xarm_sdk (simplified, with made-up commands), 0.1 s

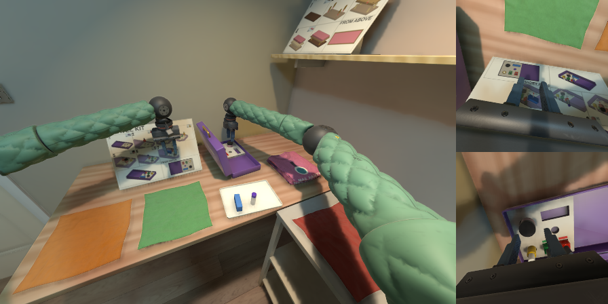R 1019 -160 85, 0 0 -100, -96 -28 0, 49. L 796 165 151, 0 0 -100, -18 98 0, 32. Base. Camera 155 -12 543, 83 -13 -54, -15 -99 0
right.set_servo_cartesian([1019.5, -159.7, 84.9, -179.8, -0.1, -73.5])
right.set_gripper_position(379)
left.set_servo_cartesian([796.0, 165.1, 151.2, 179.9, 0.2, -169.8])
left.set_gripper_position(250)
base.move(0.0, 0.0, 0.0)

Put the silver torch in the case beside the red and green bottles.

right.set_servo_cartesian([978.8, -161.7, 118.9, -180.0, 0.0, -73.5])
right.set_gripper_position(301)
left.set_servo_cartesian([795.7, 165.0, 151.5, 179.9, 0.2, -169.8])
base.move(0.0, 0.1, 0.0)
